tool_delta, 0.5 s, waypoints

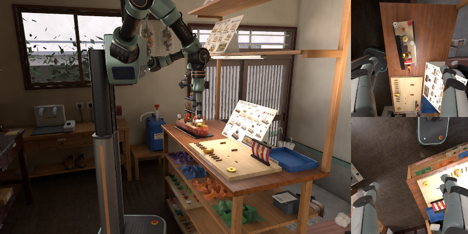R 94 230 1036, 0 100 0, 2 0 100, 126, tips 0 -75 146, 12 74 147, -12 74 147. L 139 182 1935, 3 100 3, 96 -4 28, 126, tips 0 75 145, 12 -74 147, -12 -74 147. Base. Camera 593, 0 24 97, 100 1 0

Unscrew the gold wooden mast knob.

R500500500500500500500 L497495508504497504500 B500500500
